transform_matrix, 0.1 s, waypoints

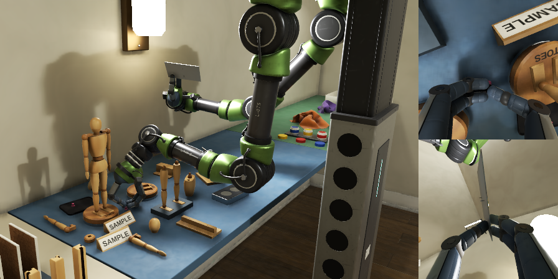R 550 38 384, -37 54 76, 32 -69 65, 0, tips 0 -7 145, 12 8 147, -12 8 146. L 490 340 6, 5 11 -99, 44 89 12, 0, tips 0 7 129, 12 -7 130, -12 -7 130. Base. Camera -389 1140 594, 55 -78 -29, -81 -58 3
right matrix: -0.873 0.317 -0.371 0.550 -0.480 -0.694 0.536 0.038 -0.088 0.646 0.758 0.384; gripper: 0.000; thumb: 0.000 -0.007 0.145; index: 0.012 0.008 0.147; middle: -0.012 0.008 0.146
left matrix: -0.896 0.441 0.049 0.490 0.443 0.890 0.105 0.340 0.003 0.116 -0.993 0.006; gripper: 0.000; thumb: 0.000 0.007 0.129; index: 0.012 -0.007 0.130; middle: -0.012 -0.007 0.130
base: 0.000 0.000 0.000

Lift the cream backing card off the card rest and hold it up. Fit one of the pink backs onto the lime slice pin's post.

right matrix: -0.872 0.315 -0.374 0.550 -0.481 -0.692 0.538 0.038 -0.089 0.649 0.755 0.385; thumb: 0.000 -0.003 0.144; index: 0.012 0.003 0.145; middle: -0.012 0.003 0.145
left matrix: -0.896 0.440 0.053 0.489 0.444 0.891 0.098 0.339 -0.004 0.111 -0.994 0.011; thumb: 0.000 0.006 0.129; index: 0.012 -0.006 0.130; middle: -0.012 -0.005 0.130
base: -0.001 0.000 0.000
